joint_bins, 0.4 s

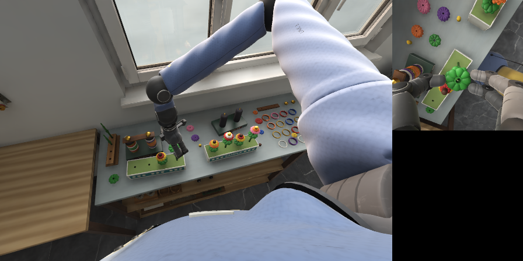R joints 93 20 -116 124 -67 -11 -14, 532 -17 940, 0 1 -100, -91 -42 -1, 46, tips 0 -35 158, 15 34 160, -15 34 160. Torso joints 848. Base. Head -15 55. Camera 127 -22 1652, 55 -15 -82, -26 -97 0

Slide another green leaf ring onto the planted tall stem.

123 127 126 125 130 124 125 72 128 128 128 128 128 128 128 128 128 128 128 128 128 128 128
